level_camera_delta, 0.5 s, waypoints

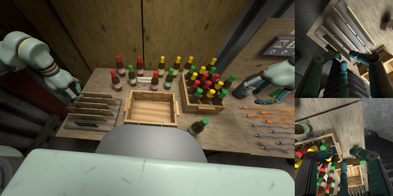R 426 318 233, 0 100 0, -76 1 -66, 37, tips 0 -30 146, 22 13 146, -22 12 146. L -366 400 298, 0 100 1, 30 0 95, 26, tips 0 24 146, 17 -10 146, -17 -10 146. Base. Camera 628, 0 82 57, 100 0 0

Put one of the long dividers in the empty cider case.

R500500500500500500505t500501501i503502501m496502501 L486579483500473500497t500496500i500500501m500500501 B500500500
